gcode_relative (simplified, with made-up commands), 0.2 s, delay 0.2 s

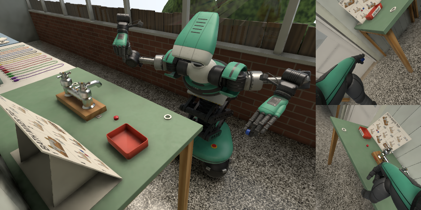R 465 -322 995, -1 0 -100, 85 53 -1, 18, tips 15 24 124, 15 70 125, 6 44 74, -10 40 66, -21 39 59. L 425 440 860, 9 5 -99, -96 29 -7, 96, tips 14 36 106, 28 -136 105, 4 -124 122, -13 -131 105, -31 -125 83. Base. Camera 1121 524 1380, -61 -56 -56, -66 75 -4

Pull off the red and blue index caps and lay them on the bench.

T1 G91 G1 X0.0 Y0.0 Z0.0 A0.0 B0.0 C0.0 S17.7
T2 G91 G1 X-3.5 Y-8.5 Z31.9 A-1.9 B-2.4 C2.0 S96.0
